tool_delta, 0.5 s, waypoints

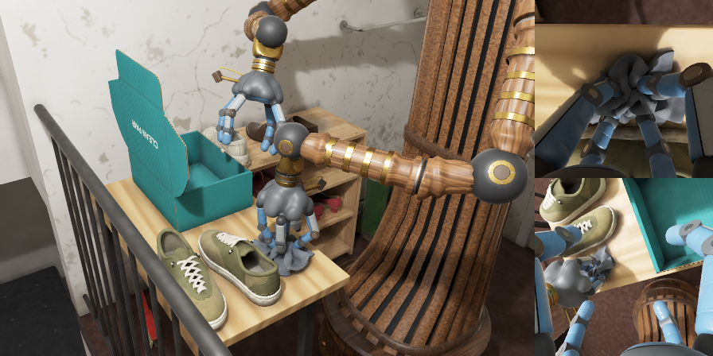R -46 555 1117, -21 88 -42, 54 46 70, 145, tips 0 -82 179, 82 0 179, 0 82 179, -82 0 179. L 39 752 947, -7 100 -2, 98 6 -18, 27, tips 0 36 173, 14 8 181, -1 -11 180, -16 8 181. Base. Camera 777, 1 51 86, 100 -1 0

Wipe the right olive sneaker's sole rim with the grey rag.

R500500500500500500501t500500500i500500500m500500500r500500500 L500501503500500500479t500486495i443492462m501553465r558492463 B500500500
